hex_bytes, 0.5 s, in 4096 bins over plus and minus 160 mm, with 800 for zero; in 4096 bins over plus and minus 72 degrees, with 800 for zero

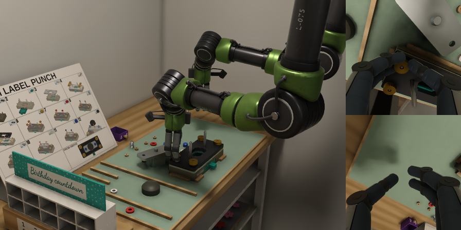R 106 519 1398, -1 100 0, 16 0 -99, 15, tips 0 -17 145, 12 15 146, -12 16 146. L 16 563 1104, 0 100 0, 21 0 98, 10, tips 0 15 143, 12 -5 142, -12 -18 145. Base. Camera 630, 1 37 93, 100 -2 0

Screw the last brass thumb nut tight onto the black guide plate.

800800800800800800E048008008008008008008008008007E67F97E28077F77EEDA680093788D80077B8318006C186C800800800
